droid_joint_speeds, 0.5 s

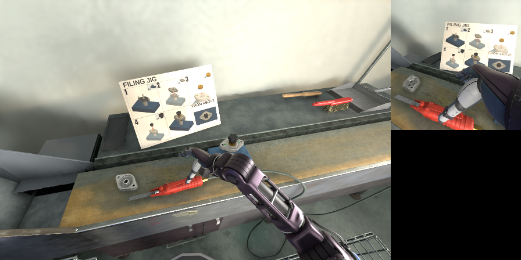R joints 38 16 -59 115 44 -60 50, 377 167 111, -29 56 -77, 81 58 11, 81, tips 12 -10 103, 18 89 104, 3 90 105, -10 90 102, -23 85 87. Torso joints 595. Base. Head 22 45. Camera 126 29 573, 66 26 -71, 37 -93 0

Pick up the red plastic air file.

[0.01, 0.02, -0.10, -0.08, 0.08, -0.04, 0.00, 0.00, 0.000, 0.000, 0.000, 0.000, 0.000, 0.000, 0.000, 0.000, 0.000, 0.000, 0.000, 0.000, 0.000, 0.000, 0.000, -0.001, 0.000, 0.000, 0.000, 0.00, 0.00]
